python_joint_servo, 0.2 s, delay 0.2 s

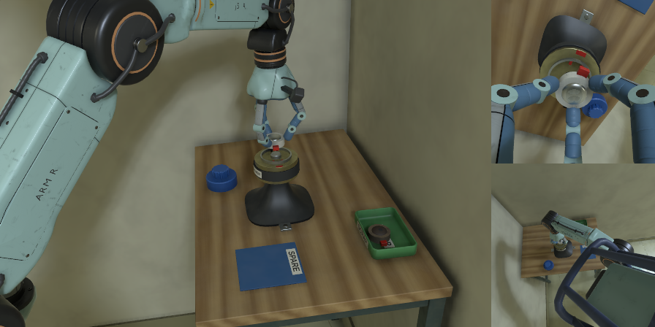R joints -52 32 64 -9 77 -122, 368 463 181, 0 1 -100, -100 7 0, 36, tips 0 -26 146, 24 14 146, -22 13 146. Torso joints 144. Base. Camera 311 -345 584, -1 87 -50, 100 -4 -8
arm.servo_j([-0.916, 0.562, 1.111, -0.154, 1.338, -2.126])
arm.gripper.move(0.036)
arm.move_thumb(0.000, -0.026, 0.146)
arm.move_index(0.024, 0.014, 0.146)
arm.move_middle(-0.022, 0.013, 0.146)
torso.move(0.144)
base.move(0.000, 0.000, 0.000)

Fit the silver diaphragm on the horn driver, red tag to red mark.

arm.servo_j([-0.920, 0.592, 1.108, -0.160, 1.306, -2.196])
arm.gripper.move(0.021)
arm.move_thumb(0.000, -0.020, 0.144)
arm.move_index(0.017, 0.011, 0.144)
arm.move_middle(-0.016, 0.007, 0.143)
